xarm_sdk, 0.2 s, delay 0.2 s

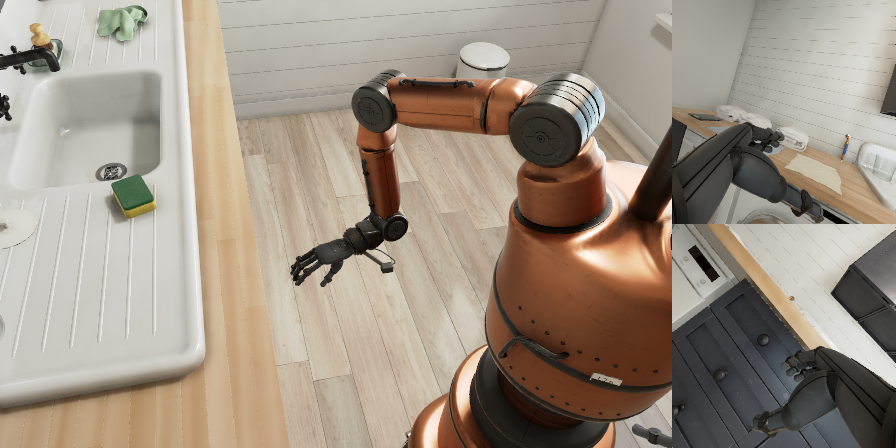R 180 -528 797, 51 -30 -80, 70 -39 60, 65, tips 12 0 104, 18 78 105, 4 78 105, -11 79 102. L 406 87 1128, 18 -95 -25, -95 -10 -29, 81, tips 13 10 103, 18 -89 104, 3 -89 105, -11 -90 102. Camera 822 -82 1769, -60 -36 -71, -54 84 2
right.set_servo_cartesian([179.8, -528.1, 797.5, 143.4, 0.6, 60.4])
right.set_gripper_position(689)
right.move_thumb(12.4, 0.3, 104.5)
right.move_index(17.8, 78.2, 105.2)
right.move_middle(3.6, 78.3, 105.3)
right.move_ring(-10.8, 79.4, 101.6)
left.set_servo_cartesian([405.7, 87.2, 1128.1, -130.0, -67.4, -131.5])
left.set_gripper_position(850)
left.move_thumb(12.6, 10.3, 103.3)
left.move_index(17.8, -89.0, 104.3)
left.move_middle(3.3, -89.5, 105.3)
left.move_ring(-10.6, -90.1, 102.1)

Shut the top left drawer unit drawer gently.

finish()
